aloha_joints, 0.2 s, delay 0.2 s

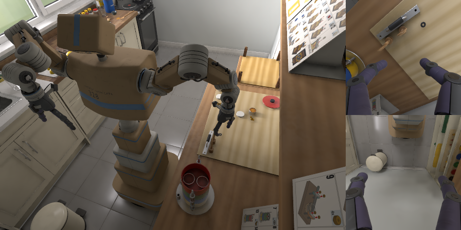R joints 153 -13 -123 72 -64 72 84, 344 -29 392, 0 0 -100, 0 100 0, 126, tips 0 -74 146, 0 74 147. L joints 152 34 79 124 38 23 63, 18 593 177, 0 0 -100, -84 54 0, 60, tips 0 38 146, 0 -38 146. Torso joints 576. Base. Camera 641 613 957, -61 -28 -74, -34 94 -7
[2.655, 0.585, 1.375, 2.168, 0.657, 0.400, 1.095, 0.47, 0.000, 0.038, 0.146, 0.000, -0.038, 0.146, 2.672, -0.231, -2.155, 1.257, -1.111, 1.263, 1.458, 1.00, 0.000, -0.074, 0.146, 0.000, 0.074, 0.147, 0.576, 0.000, 0.000, 0.000]

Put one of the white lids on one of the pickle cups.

[2.671, 0.626, 1.354, 2.156, 0.655, 0.382, 1.130, 0.48, 0.000, 0.039, 0.146, 0.000, -0.038, 0.146, 2.671, -0.231, -2.156, 1.256, -1.111, 1.263, 1.457, 1.00, 0.000, -0.074, 0.146, 0.000, 0.074, 0.147, 0.576, 0.000, 0.000, 0.000]
